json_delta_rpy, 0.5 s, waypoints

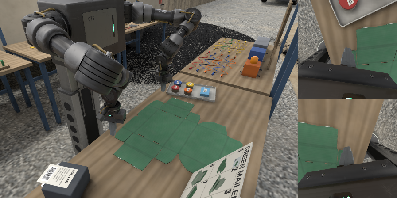R 318 -201 873, -1 -9 -100, -94 -33 4, 0. L 339 269 875, 0 8 -100, 91 -40 -4, 0. Base. Camera 784 -698 1483, -41 73 -54, 86 50 2

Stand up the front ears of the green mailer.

{"right": {"position": {"x": -2.0, "y": 9.2, "z": -46.6}, "rotation": {"roll": -1.1, "pitch": -0.3, "yaw": 2.9}}, "left": {"position": {"x": -3.0, "y": -8.0, "z": -48.9}, "rotation": {"roll": 1.3, "pitch": 0.1, "yaw": -3.4}}}
